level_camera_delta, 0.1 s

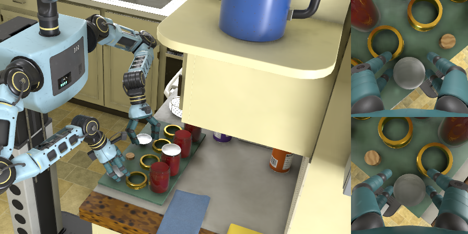R -123 1005 1164, 47 87 15, 30 0 -95, 62, tips 19 -39 131, 19 39 131, -19 40 131, -19 -40 131. L -47 1004 1340, 22 88 -42, -89 0 -46, 62, tips 19 39 131, 19 -39 131, -19 -40 131, -19 39 131. Base. Camera 1041, 4 56 83, 100 -7 0

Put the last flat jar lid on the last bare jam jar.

R500497500500500500499t500499500i500500500m500498500r500502500 L500498500500500500499t500500500m500502499r500499499 B500500500
